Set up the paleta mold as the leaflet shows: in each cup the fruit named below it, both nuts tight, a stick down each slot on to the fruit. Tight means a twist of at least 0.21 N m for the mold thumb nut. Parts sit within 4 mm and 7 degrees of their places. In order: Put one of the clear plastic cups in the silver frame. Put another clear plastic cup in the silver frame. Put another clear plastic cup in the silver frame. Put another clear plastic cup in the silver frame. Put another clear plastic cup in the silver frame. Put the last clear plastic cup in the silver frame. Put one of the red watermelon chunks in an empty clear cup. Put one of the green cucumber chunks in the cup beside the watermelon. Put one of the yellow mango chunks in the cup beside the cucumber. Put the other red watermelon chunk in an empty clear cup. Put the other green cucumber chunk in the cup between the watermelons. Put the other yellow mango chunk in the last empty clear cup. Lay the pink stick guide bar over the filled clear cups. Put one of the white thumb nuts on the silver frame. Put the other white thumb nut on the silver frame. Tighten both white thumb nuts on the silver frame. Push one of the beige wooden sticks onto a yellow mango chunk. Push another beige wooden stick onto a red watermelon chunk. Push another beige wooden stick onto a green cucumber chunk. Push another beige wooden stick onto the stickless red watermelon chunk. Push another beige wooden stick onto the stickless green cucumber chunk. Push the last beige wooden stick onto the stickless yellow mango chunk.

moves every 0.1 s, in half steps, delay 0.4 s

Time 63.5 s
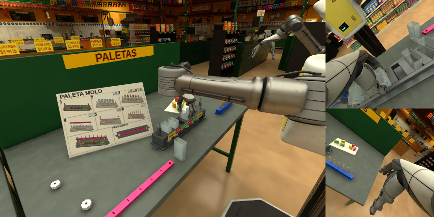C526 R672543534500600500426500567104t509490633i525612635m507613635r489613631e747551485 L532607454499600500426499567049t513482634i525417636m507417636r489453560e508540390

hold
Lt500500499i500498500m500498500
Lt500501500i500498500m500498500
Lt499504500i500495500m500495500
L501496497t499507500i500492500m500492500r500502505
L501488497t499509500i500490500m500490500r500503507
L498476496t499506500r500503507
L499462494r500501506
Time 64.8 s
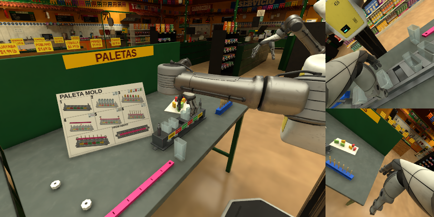C526 R672543534500600500426500567104t509490633i525612635m507613635r489613631e747551485 L531602453499600500426499567073t511494634i526404636m507404636r489457569e508538389

L477500397
L477504397499504498500e474496412
L480506398499506498500e480492416
L479506396497506499500e484496412
L477506397497504499500e490494413
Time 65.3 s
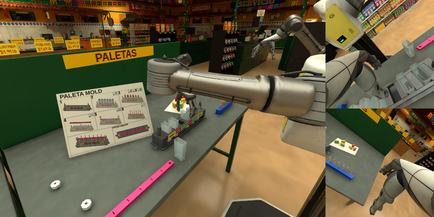C526 R672543534500600500426500567104t509490633i525612635m507613635r489613631e747552485 L527595434499600501428498569073t511494634i526404636m507404636r489456571e500531373

L478508399499504498500
L479510405499504498500
L483514419497504499500
L488516441
L493518463
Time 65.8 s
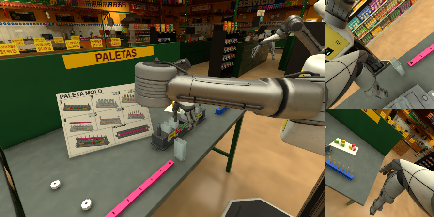C526 R672543534500600500426500567104t509490633i525612635m507613635r489613631e747552485 L521597407499600501431498572073t511494634i526404636m507404636r489456571e495529347

L497514481
L498508492
hold
hold
hold
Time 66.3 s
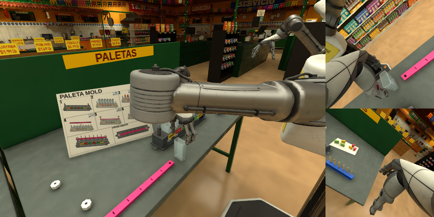C526 R672543534500600500426500567104t509490633i525612635m507613635r489613631e747552485 L517601390499600501433499574073t511494634i526404636m507404636r489456571e495530329

L504508498t500497500i500503500m500504500
L504520498499502498500t501496500i500504500m500505500
L501526497t501496500i500504500m500505500
L499528498502500499500t501496500i500504500m500505500
L501526497t501496500i500504500m500505500
L501518497t501496500i500504500m500505500e499504507
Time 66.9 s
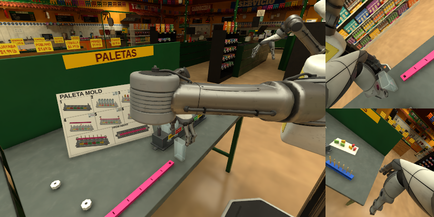C526 R672543534500600500426500567104t509490633i525612635m507613635r489613631e747552485 L517602390499600500433500574073t511494634i526405636m507405636r489456571e495531329

L501508497t501496500i500505500m500506500e499502507
Lt501496500i500505500m500506500e500500500
Lt501496500i500505500m500506500
Lt501496500i500505500m500502500
Lt500501500i500505500m500500499
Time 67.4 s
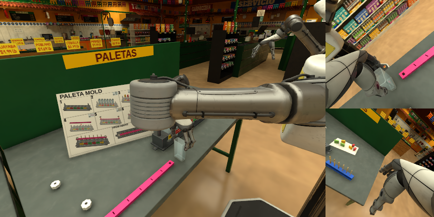C526 R672543534500600500426500567104t509490633i525612635m507613635r489613631e747552485 L518609390501600500433500574059t512487634i525412636m507413636r489456571e494534330

Lt500499500i500501500m500502499
Lt500495500i500502500m500504499r500500499
L501496497t501489499i500503499m500506499r500500497
L501484497t501486499i499505499m499506499
L500466500t501487499m499506499r500500497
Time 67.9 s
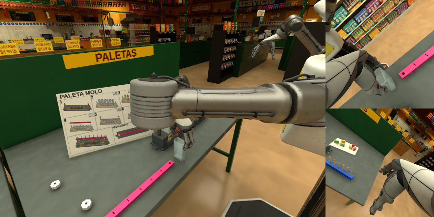C526 R672543534500600500426500567104t509490633i525612635m507613635r489613631e747552485 L518609390500600500433500574051t513485634i526418636m507418636r489456571e494534330

L500444504t501487498i499506499m500507498r500500497
L502426513t501488498m500508498r500500497
L502416530500498500500t501488498r500500497
L503414550498496501500t501487498r500499497e502460548
L507426571497496499500t501487499r500499497e502466571
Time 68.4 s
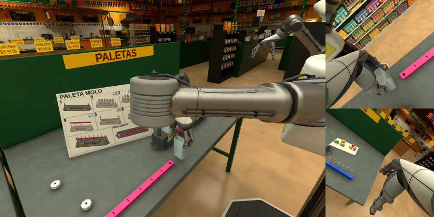C526 R672543534500600500426500567104t509490633i525612635m507613635r489613631e747552485 L518606390500600501433500574049t513484634i525419635m507419635r489456568e495532330

L508444586499496498500t501487499r500499497e503480581
L509460597500494500500t501487499e507490593
L509472601501494502500t501487498r500499498e511496597
L509478601501494502500t500487498e517500599
L510486600502494499500t500487498r500498499e522504601
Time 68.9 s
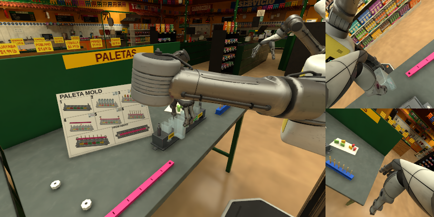C526 R672543534500600500426500567104t509490633i525612635m507613635r489613631e747551485 L519585402500600500432500573049t513484634i525419635m507419635r489455563e495522339

L510506591503496501500t500487499e524512591
L507528580503496501500t500487499e523524580
L504548556t500487499e516536559
L504560529503498501500t500487498e509536536
L500552509t500487498
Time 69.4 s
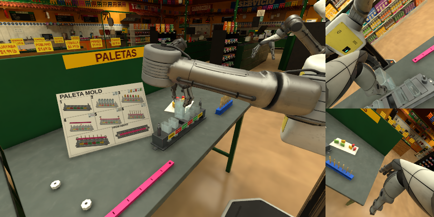C526 R672543534500600500426500567104t509490633i525612635m507613635r489613631e747552485 L521577430501600499428501569049t513484634i525419635m507419635r489454561e499521365

L500536500t500487498
L501516497t500487498
Lt500487499
Lt500487499
Lt500487499
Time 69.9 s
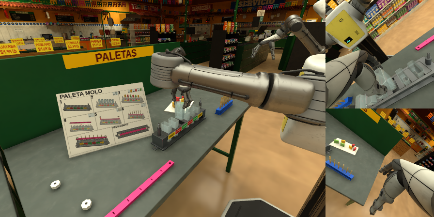C526 R672543534500600500426500567104t509490633i525612635m507613635r489613631e747552485 L522589443501600499426501567049t513484634i525419635m507419635r489453560e503528379

Lt500487498
Lt500487498
L498498496t500487498
Lt500487498
Lt500487498
L500500496t500487499
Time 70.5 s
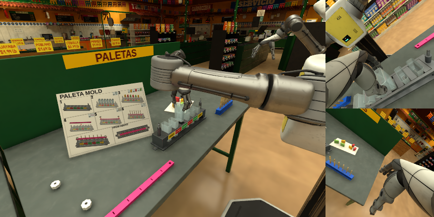C526 R672543534500600500426500567104t509490633i525612635m507613635r489613631e747552485 L522591444501600500426500567049t513484634i525419635m507419635r489453560e503530379

Lt500487499
Lt500487499
L503498496t500487498
L504502496t499487498
L504506496t499487498
L503508496t499487498
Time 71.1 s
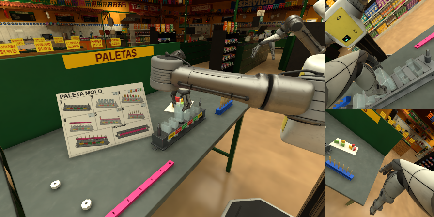C526 R672543534500600500426500567104t509490633i525612635m507613635r489613631e747552485 L522591443501600500426500567049t513484634i525419635m507419635r489453560e502530378

L501508497t499487498
L499508498t499487498
L499514498t499487499
L500524496t499487499
L500536496502502499500t499487499
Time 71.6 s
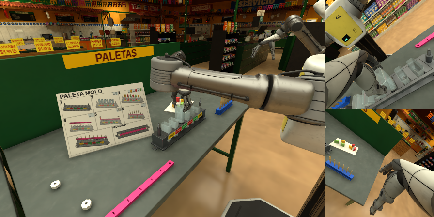C526 R672543534500600500426500567104t509490633i525612635m507613635r489613631e747552485 L523593443501600500426500567049t513484634i525419635m507419635r489453560e502531378

L498548496t499487498
L499548498t499487498e503524510
L501538497t499487498
L501520497t499487498
L502506495t499487498
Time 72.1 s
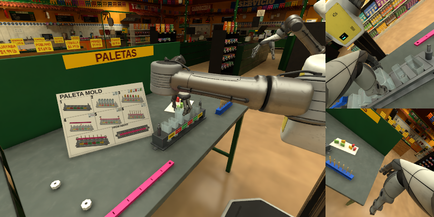C526 R672543534500600500426500567104t509490633i525612635m507613635r489613631e747552485 L523599443501600500426500568049t513484634i525419635m507419635r489453560e502535378

Lt499487498
Lt499487498
Lt499487498
Lt499487499i500505500
Rr500491501 Lt499487499
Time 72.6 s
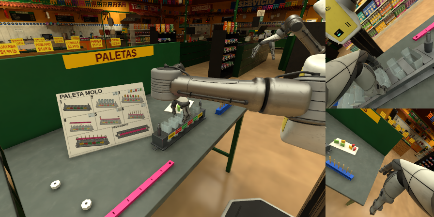C526 R672543534500600500426500567104t509490633i525612635m507613635r489613631e747552485 L523607443501600501427500568049t513484634i525419635m507419635r489453560e502539379

Rr499460495 Lt499487498
Ri501500500r500434467 Lt499487498i500505499
Rr500444446 Lt499487498
Rr502472451 Lt498487498
Rr501494474 Lt498487498
Lt498487498
Rr500501495 Lt498487498
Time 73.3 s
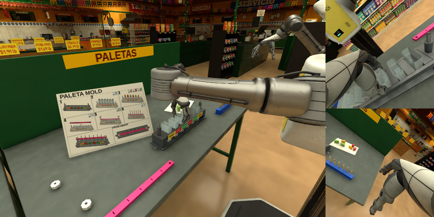C526 R672543534500600500426500567104t509490633i525612635m507613635r487571624e747552485 L523607443501600501427500568049t513484634i526419636m507419635r489453560e502539379

Rr500501496 Lt498487498
R498502501498500501500 Lt498487498
R493508508497502504500e491512509 Lt498487498
R488514517496504506500e485520514 Lt498487498
R483522524494506510500e484524513 Lt498487498
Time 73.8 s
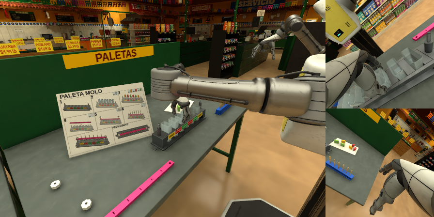C526 R672543534500600500426500567104t509490633i526612635m507613635r489542574e747551485 L523607443501600501427500568049t513484634i526419635m507419635r489453560e502539379

R474530529490506512500e478530518 Lt498487498
R465538533490506512500e468536525 Lt498487498
R453546540488506513500e461544529 L499500498t498487498
R439550544487506513500e450544534 Lt499487498
R426556544486506512500e441544539 Lt498487498
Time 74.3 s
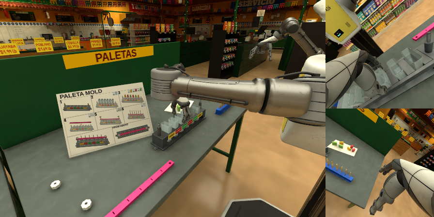C526 R669546538495600496428500569104t509490633i526612635m507613635r489543572e744555487 L522607443501600501427500568049t513484634i526419635m507419635r489453560e502539379

R411560541486506512500e431544542 Lt498487499
R393560536488504511500e418542546 Lt498487499
R377558531488502508500e409538546 Lt499487498
R362556525491500505500e398532547 Lt499487498
R351550515495498503500e393520545 Lt499487498
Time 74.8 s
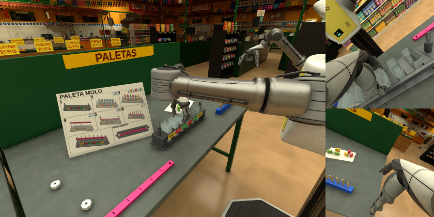C526 R654560549484597483431501573104t509490633i526612635m507613635r489543572e732566496 L522607443501600501427500568049t513484634i526419635m507419635r489453560e502539379

R343544504497496499500e388510544 Lt498487498
R340534494501494497500e383502539 Lt499487498
R342524484506494495500e383490535 Lt499487498
R348514478511494495500e387480528 Lt498487498
R357506474514494493500e390472522 Lt498487499
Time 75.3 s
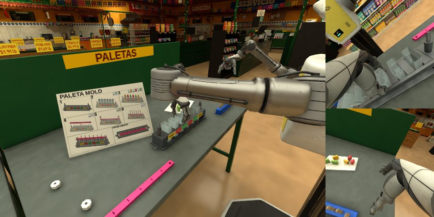C526 R619576558480594471431508572104t509490633i526612635m507613635r489543572e707573508 L522607443501600501427500568049t513484634i526419635m507419635r489453560e502539379

R367500471516494492500e395464518 Lt498487499
R377494470519494493500e403460511 Lt498487499
R393488471521494494500e413458506 Lt499487498
R410482474521494494500e422460501 Lt499487498m500507498
R424482478520496495500e432460499 Lt499487498
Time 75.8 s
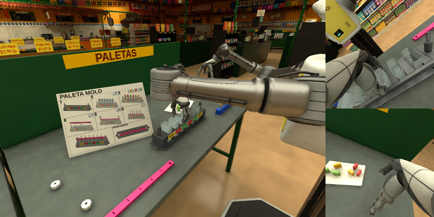C526 R578583555489596474428510568104t509490633i526612635m507613635r489543572e676569518 L522607443501600501427500568049t513484634i526419635m507419635r489453560e502539379

R439482482519496497500e445462499 Lt499487498
R452482484517496498500e453470497 Lt499487498
R467486488513498498500e464480496 Lt499487498
R480490492e476488497 Lt499487499
R491494496504500500500 Lt499487499
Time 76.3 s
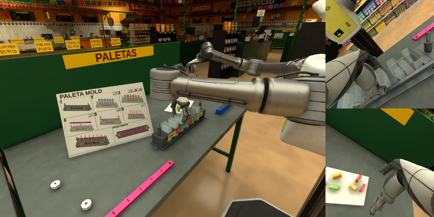C526 R550581549498600490424505565104t509490633i526612635m507613635r489543572e654557519 L522607443501600501427500568049t513484634i526419635m507420635r489453560e502539379

R498496496 Lt499487499
Lt499487498
Lt499487498i499505499
Lt499487498
Lt499487498
